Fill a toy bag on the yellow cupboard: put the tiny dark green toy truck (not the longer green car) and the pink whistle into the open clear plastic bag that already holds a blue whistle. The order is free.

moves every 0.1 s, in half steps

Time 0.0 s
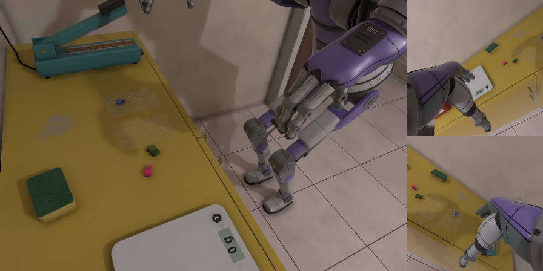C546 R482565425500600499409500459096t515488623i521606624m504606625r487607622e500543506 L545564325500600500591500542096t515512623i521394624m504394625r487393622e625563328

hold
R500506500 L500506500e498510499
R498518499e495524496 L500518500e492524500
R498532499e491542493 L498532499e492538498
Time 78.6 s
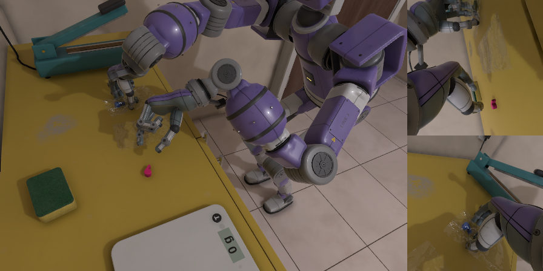C546 R452620396500600501432499574045t515517625i524576625m506577625r490540566e511575440 L477611346469553421593500464017t515476624i515431625m506456574r490460566e571621345

L496516464500480500500
Ri500501500 L499510481500488500500
hold
Rt501500500
Rt501501500
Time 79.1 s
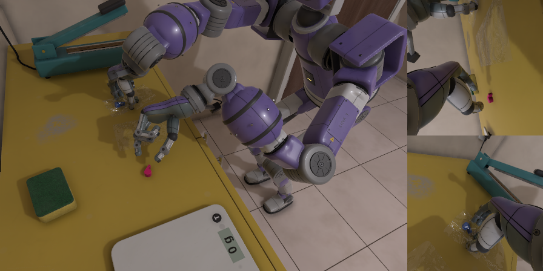C546 R452620396500600501432499574046t514516624i524577625m507577625r490540566e511575440 L477613342475553419596500470017t515476624i515431625m506456574r490460566e570621346

L500502500
L501516496500504500500
Rm499500501 L502534492500508500500
L500538492
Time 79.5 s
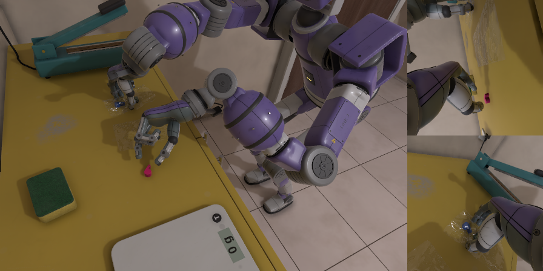C546 R452620396500600501432499574045t515517624i524577625m507577625r490540566e511575440 L477616342473553420595500468017t515476624i515431625m506456574r490460566e572623345

Rt501500501 L498532491
L499518496
L501508498
hold
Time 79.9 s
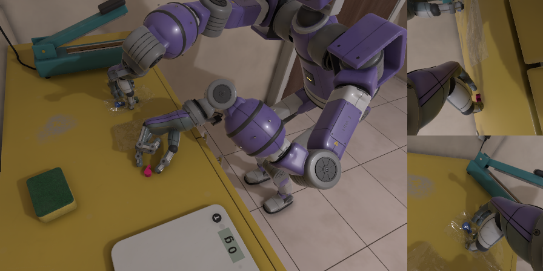C546 R452620396500600501432499574045t515517625i524577625m506577626r490540566e511575440 L477620341472553420594500467017t515476624i515431625m506456574r490460566e575625345

hold
Lt500499500i500501500
Lt500496500i500504500
Rt500500499
Rm501500499 Lt500496500i500504500
Lt500497500i500504500
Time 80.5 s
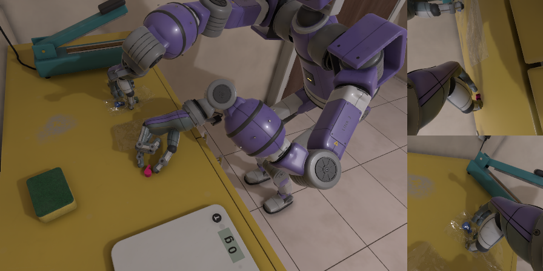C546 R452620396500600501432499574045t515517624i524577625m506577625r490540566e511575440 L477620341472553420594500467011t515471624i515435625m506457574r490460566e575625345

Lt500497500i500504500
Lt500497500i501504500
Lt500497500i501504500
Ri500499500 Lt500497500i501504500
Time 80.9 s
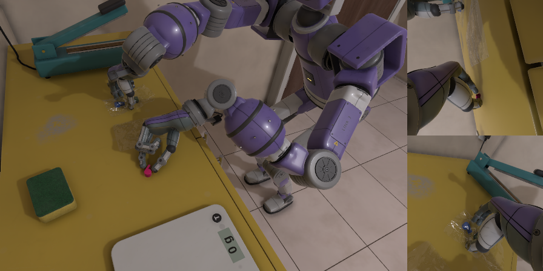C546 R452620396500600501432499574045t515517624i524577625m507577625r490540566e511575440 L477620341472553420594500467004t515468624i516440625m506457574r490460566e575625345

Rm499500501 Lt500497500i500504500
Rt500500501 Lt500497500i500504500
Lt500497500i500504500
Lt499497500i500505500
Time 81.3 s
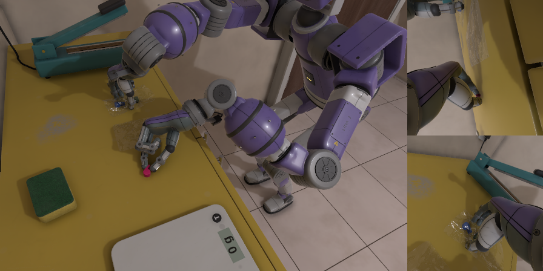C546 R452620396500600501432499574045t515517625i523576625m506577626r490540566e511575440 L477620341472553420594500467000t515465624i516444626m506457574r490460566e575625345

Lt499496500
Lt500497499i500503498
Lt501493498i501507497m500500497r500500497
hold
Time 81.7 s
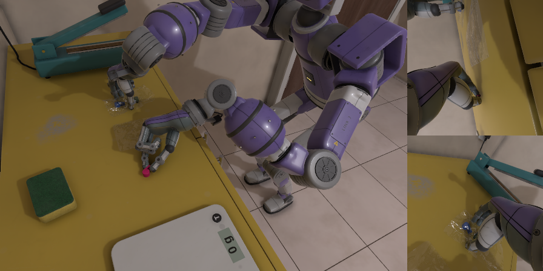C546 R452620396500600501432499574045t515517625i523576625m506577626r490540566e511575440 L477620341472553420594500467000t515464624i516446625m506456572r490460564e575625345

Lt501493498i501507498m500500497r500500497
Rt500499499 Lt502493498m500500497r500500497
Lm500500497r500500497
Lm500500497r500500497
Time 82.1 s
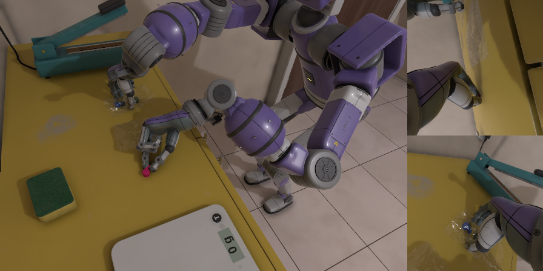C546 R452620396500600501432499574045t515516624i523576625m506577626r490540566e511575440 L477620341472553420594500467000t515464624i516446625m506456569r490460561e575625345

Ri500501500
L500498500m500500497r500499498
L501490502
L502480509500502500500
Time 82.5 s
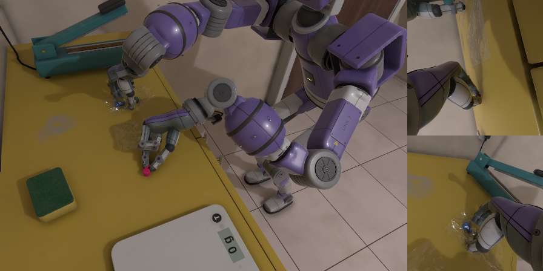C546 R452620396499600501432499574046t515516624i524577625m506577625r490540566e511575440 L477619341472553420594500467000t515464624i516446625m506456566r490459558e574624345

L506470524500506500500i501506498m500499498r500499499
Rm501500499 L513468543498510499500e495486495
L521472566498520499500
Rm501500500 L527480584498528499500
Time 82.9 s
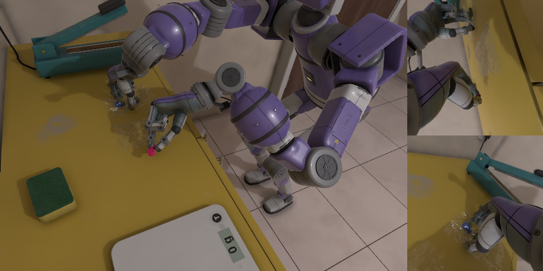C546 R452620396500600501432499574046t515516624i524577625m507577625r490540566e511575440 L480613352463552423590500457000t515464624i516446625m506455564r490458558e573622344

Ri500499500 L530486595500532500500
Rt500503500m499499500 L529488599500534500500
Rt500508500i500496500m499497500r500500497 L525490598499534502500
L521494599499532502500
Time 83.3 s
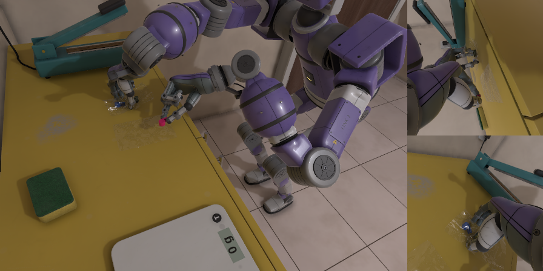C546 R452620396500600501432499574040t515520624i524575625m506575625r490540564e511575440 L485610373445551434577500436000t515464624i516446625m506455564r490458557e573623345

Rt500505500r500500497 L516496600500532500500
Ri500497500m500498500r500500497 L511500603498532499500
Rt500501500r500501498 L507500602498532501500
L503504596499530502500
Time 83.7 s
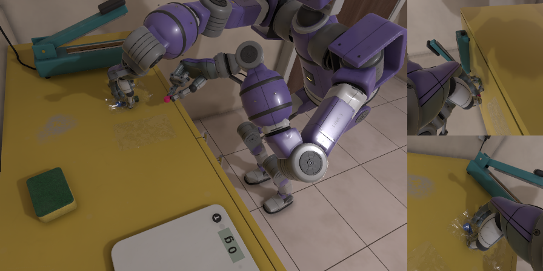C546 R452620396500600501432499574037t515522624i524573625m506574625r490541561e511575440 L487610395431550447561500421000t515464624i516446625m506455564r490458557e568625350

Rr500501501 L491506587502524501500
Rm500499500r500500502 L482508574500518500500
Rt501500500 L480508557500514500500
Rr500499502 L484506537500508500500
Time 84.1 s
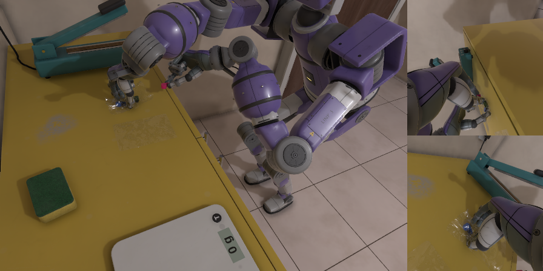C546 R452620396500600501432499574036t515522624i524573625m506573625r490541563e511575440 L483612409425550456551500414000t515464624i516446625m506455564r490458557e562626357

L491504516500504500500
hold
Rr500500501
hold
L498500499
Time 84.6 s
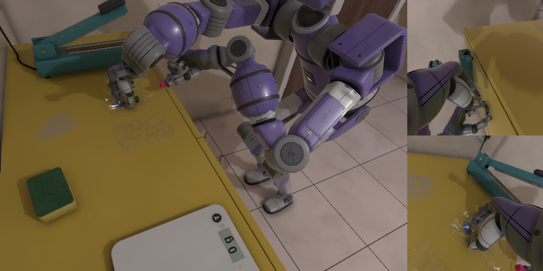C546 R452620396500600501432499574036t515521624i524573625m506573625r490540564e511575440 L482612411425550457550500413000t515464624i516446625m506455564r490458557e561626358

L491502493500504500500
L483504487500508500500
L473508478502508501500t502492497i501505498
L468510475502510501500
